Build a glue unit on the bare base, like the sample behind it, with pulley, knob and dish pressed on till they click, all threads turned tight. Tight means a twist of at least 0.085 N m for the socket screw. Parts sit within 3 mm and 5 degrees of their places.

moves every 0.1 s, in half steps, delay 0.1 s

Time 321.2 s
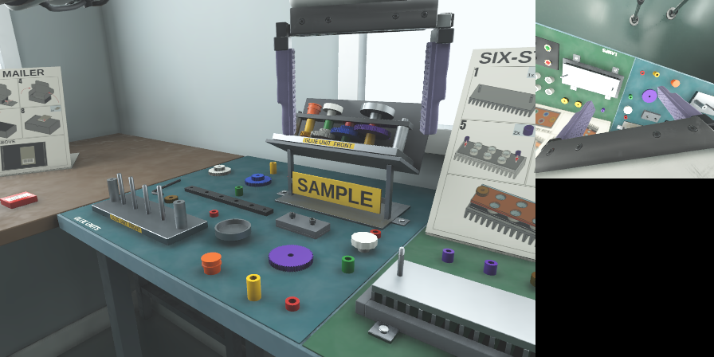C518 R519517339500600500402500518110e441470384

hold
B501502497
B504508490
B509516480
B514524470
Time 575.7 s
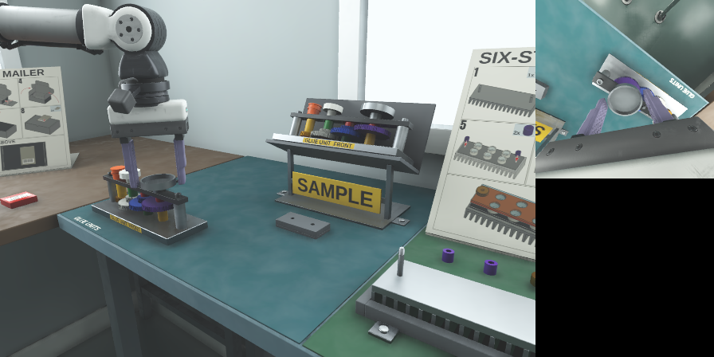C518 R454547403499600500401499488063e364480399

R474428516499506499500
R454426526500512500500
R442432532500516500525
R441436530500516500500
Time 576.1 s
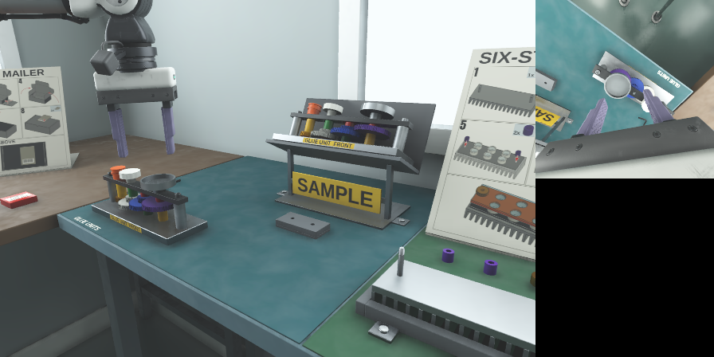C518 R447532406500600500400500494063e356475392

R452446525500512500500
R471460516
R486476508
hold
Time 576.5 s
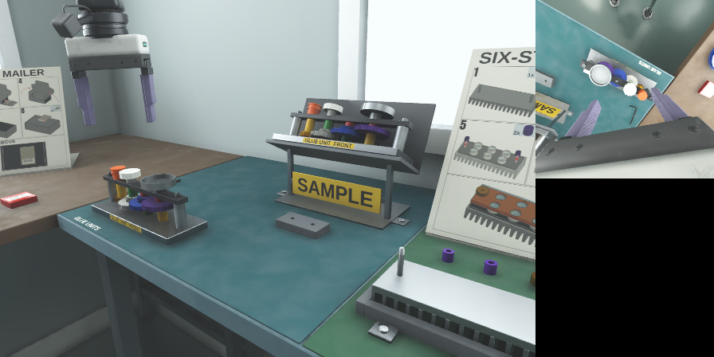C518 R439522411500600500400500501088e351474388

hold
R500500500500502500500
hold
R500500500500500500500
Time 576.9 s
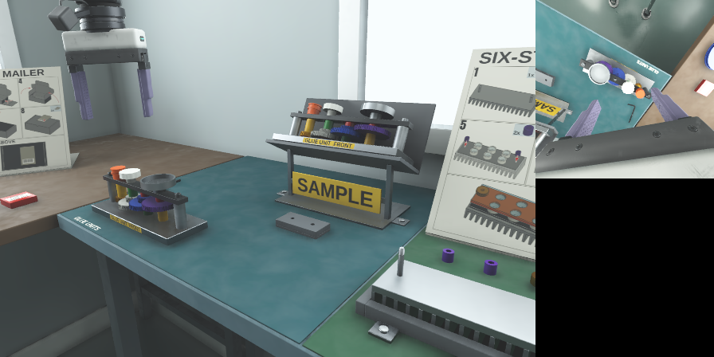C518 R439521411500600500400500502088e351474387

hold
hold
hold
hold
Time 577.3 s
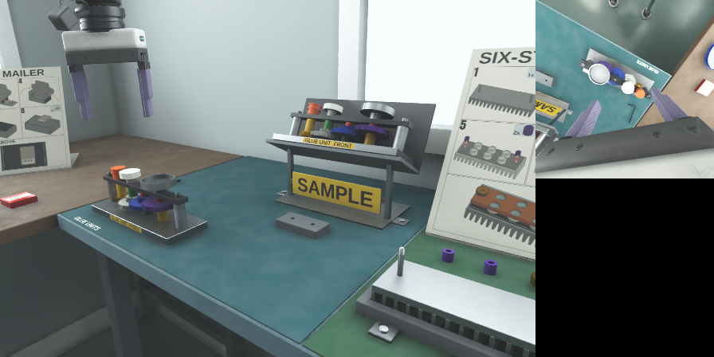C518 R439522411500600500400500501088e351474387

hold
hold
hold
hold
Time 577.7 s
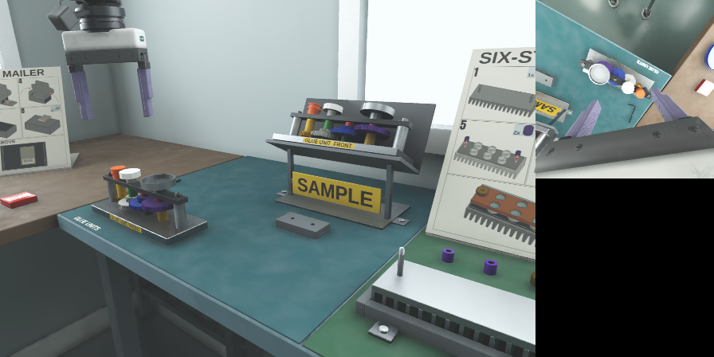C518 R439522411500600500400500501088e351474387

done
